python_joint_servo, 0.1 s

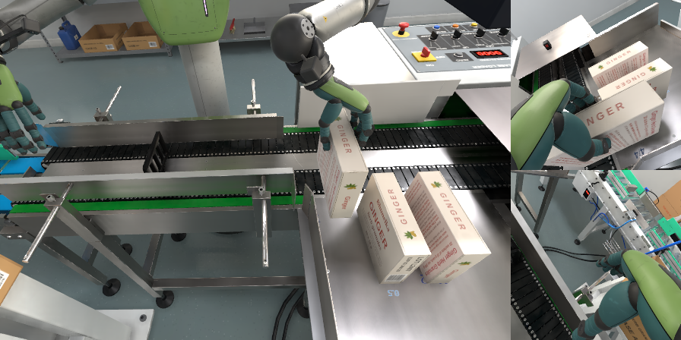R joints 48 62 -36 111 68 -75 15, 537 -297 252, 0 0 -100, 92 39 0, 96, tips 15 -12 123, 21 106 124, 4 106 125, -13 107 122, -28 104 102. L joints 79 44 -78 87 43 -104 125, 642 350 225, 25 -2 -97, -9 -100 0, 40, tips 14 -16 124, 22 -72 125, 4 -72 125, -13 -72 122, -28 -71 110. Camera 1018 170 598, -66 0 -75, 7 100 -6
right.servo_j([0.845, 1.082, -0.630, 1.946, 1.193, -1.310, 0.260])
right.gripper.move(0.096)
right.move_thumb(0.015, -0.012, 0.123)
right.move_index(0.021, 0.106, 0.124)
right.move_middle(0.004, 0.106, 0.125)
right.move_ring(-0.013, 0.107, 0.122)
right.move_little(-0.028, 0.104, 0.102)
left.servo_j([1.375, 0.773, -1.358, 1.521, 0.752, -1.823, 2.188])
left.gripper.move(0.040)
left.move_thumb(0.014, -0.016, 0.124)
left.move_index(0.022, -0.072, 0.125)
left.move_middle(0.004, -0.072, 0.125)
left.move_ring(-0.013, -0.072, 0.122)
left.move_little(-0.028, -0.071, 0.110)

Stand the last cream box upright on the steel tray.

right.servo_j([0.844, 1.083, -0.629, 1.947, 1.194, -1.309, 0.261])
left.servo_j([1.360, 0.664, -1.386, 1.291, 0.710, -1.702, 2.137])
left.gripper.move(0.026)
left.move_thumb(0.013, -0.037, 0.120)
left.move_index(0.021, -0.062, 0.123)
left.move_middle(0.004, -0.067, 0.123)
left.move_ring(-0.012, -0.069, 0.122)
left.move_little(-0.028, -0.069, 0.109)
